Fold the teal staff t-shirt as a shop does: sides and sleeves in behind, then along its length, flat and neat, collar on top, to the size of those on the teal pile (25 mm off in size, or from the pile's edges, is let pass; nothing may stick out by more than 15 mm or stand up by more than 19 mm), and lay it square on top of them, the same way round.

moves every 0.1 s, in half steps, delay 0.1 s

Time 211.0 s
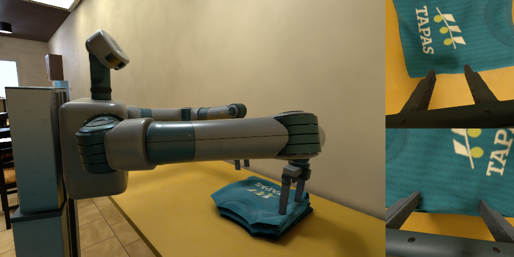C511 R600610433498600503576500565122e555523361 L564590483514598484424500435060e494538551

R503498492
R503498492
R503500494500500498503
hold
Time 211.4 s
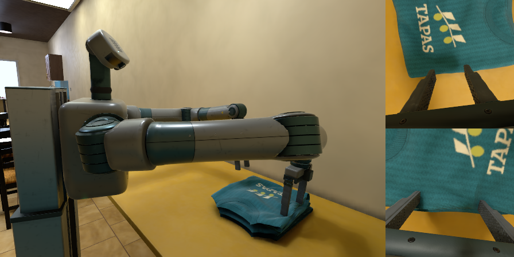C511 R600610432498600503576500565122e555523360 L564590483514598484424500435060e494538551

hold
R498498498500500500497
hold
hold
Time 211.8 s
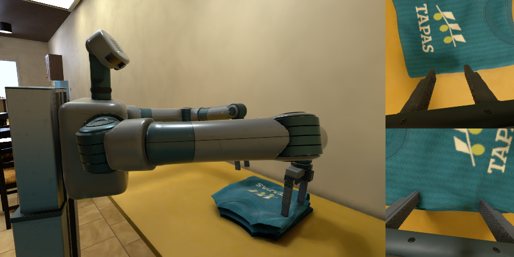C511 R601610431498600503576500565122e555523360 L564590483514598484424500435060e494538551

hold
hold
R498492500
R498486500
R498478500
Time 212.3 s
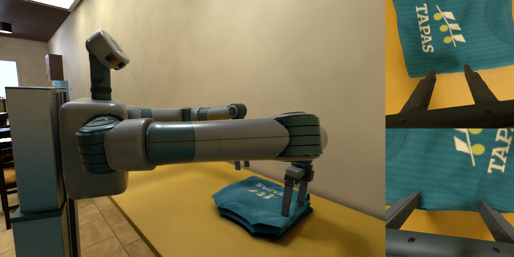C511 R601609431498600503576500565122e555523360 L564590483514598484424500435060e494538551

R498474498
R498470498502500502500
R498468500502500502497
R496466501504500503500
